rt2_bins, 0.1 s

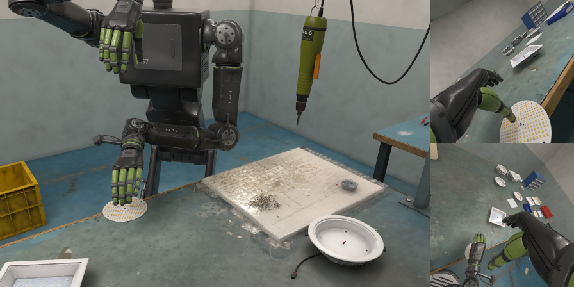R 425 44 406, 0 0 -100, 100 0 0, 96, tips 15 -12 123, 21 106 124, 4 106 125, -13 107 122, -28 104 102. L 481 14 60, 51 13 -85, -83 -19 -52, 86, tips 15 4 125, 21 -96 126, 4 -97 125, -12 -98 122, -28 -98 106. Camera 1239 382 591, -90 -15 -41, -17 99 2

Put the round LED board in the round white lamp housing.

0 128 128 128 128 128 128 0 128 128 128 128 128 128 128 128 128 128 128 128 128 128 128 117 123 129 130 118 132 71 128 128 128 128 131 128 128 132 128 128 132 128 129 132 129
